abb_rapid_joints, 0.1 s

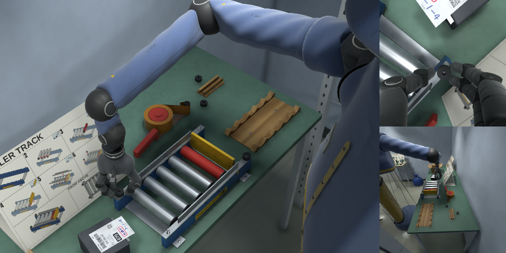R joints 71 39 -92 99 -79 -17 142, 715 -197 94, 0 -1 -100, 99 12 0, 29, tips 0 -27 177, 15 25 179, -15 24 179. Torso joints 885. Base. Camera 296 779 1460, 14 -68 -72, -98 -20 1
MoveAbsJ [71.3,38.7,-91.6,99.2,-79.3,-17.0,142.0], vmax, fine, tool0;
g_MoveTo 28.7;
Set_thumb [0.0,-26.6,176.7];
Set_index [15.2,25.1,178.9];
Set_middle [-15.2,24.2,178.5];
Set_torso [884.7];
Set_base [0.0,0.0,0.0];

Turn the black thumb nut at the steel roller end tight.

MoveAbsJ [72.5,38.8,-93.2,99.4,-78.1,-16.3,117.8], vmax, fine, tool0;
g_MoveTo 28.8;
Set_index [15.2,25.0,177.9];
Set_middle [-15.2,25.1,178.5];
Set_base [0.0,-0.1,0.0];
